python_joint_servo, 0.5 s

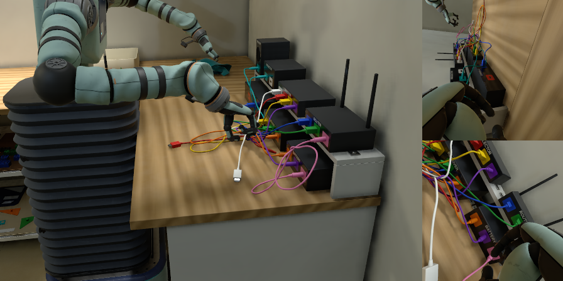R joints -1 73 -3 109 65 -53 27, 451 -458 116, 14 -17 -98, 97 21 10, 8, tips 14 25 90, 15 54 92, 5 36 63. L joints 39 84 -55 100 131 -27 -97, 509 346 118, 61 6 -79, -9 100 0, 8, tips 14 -25 90, 15 -54 92, 6 -37 62. Torso joints 266. Base. Camera 258 -1318 531, 12 90 -43, 99 -14 -2
right.servo_j([-0.023, 1.275, -0.054, 1.910, 1.135, -0.925, 0.463])
right.gripper.move(0.008)
right.move_thumb(0.014, 0.025, 0.090)
right.move_index(0.015, 0.054, 0.092)
right.move_middle(0.005, 0.036, 0.063)
left.servo_j([0.685, 1.468, -0.964, 1.745, 2.284, -0.470, -1.686])
left.gripper.move(0.008)
left.move_thumb(0.014, -0.025, 0.090)
left.move_index(0.015, -0.054, 0.092)
left.move_middle(0.006, -0.037, 0.062)
torso.move(0.266)
base.move(0.000, 0.000, 0.000)

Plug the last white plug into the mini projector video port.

right.servo_j([0.044, 1.008, -0.130, 1.971, 0.777, -1.299, 1.131])
right.move_thumb(0.014, 0.025, 0.091)
right.move_index(0.014, 0.054, 0.092)
right.move_middle(0.005, 0.036, 0.062)
left.gripper.move(0.007)
